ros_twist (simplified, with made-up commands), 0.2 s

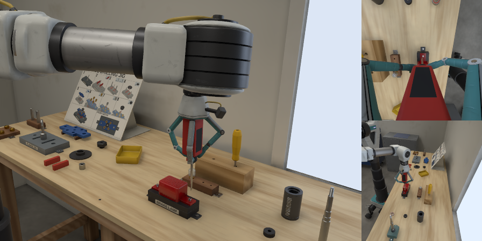R 491 -216 150, 0 0 -100, -96 29 0, 26, tips 0 -18 166, 18 10 166, -17 9 166. Base. Camera -68 -851 567, 60 74 -32, 78 -62 2

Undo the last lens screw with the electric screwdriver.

twist: {linear: {x: 0.148, y: 0.088, z: 0.068}, angular: {x: 0.00, y: 0.00, z: 0.00}}
gripper: {position: 0.011}
thumb: {thumb_x: 0.000, thumb_y: 0.000, thumb_z: 0.000}
index: {index_x: 0.000, index_y: 0.000, index_z: 0.000}
middle: {middle_x: 0.000, middle_y: 0.000, middle_z: 0.000}
cmd_vel: {linear: {x: 0.000, y: 0.000}, angular: {z: 0.00}}
